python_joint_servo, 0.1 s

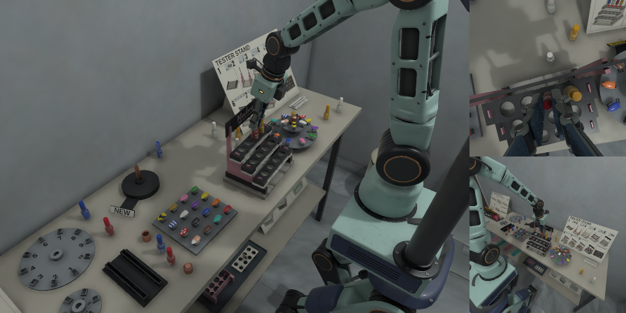R joints -14 8 -23 124 9 35 -20, 462 -53 186, 25 0 -97, 7 -100 2, 13. Torso joints 313. Base. Camera -21 687 796, 46 -60 -65, -79 -61 0
arm.servo_j([-0.236, 0.134, -0.405, 2.163, 0.159, 0.608, -0.349])
arm.gripper.move(0.013)
torso.move(0.313)
base.move(0.000, 0.000, 0.000)

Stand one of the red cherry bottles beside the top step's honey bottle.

arm.servo_j([-0.231, 0.145, -0.401, 2.171, 0.171, 0.589, -0.360])
arm.gripper.move(0.008)
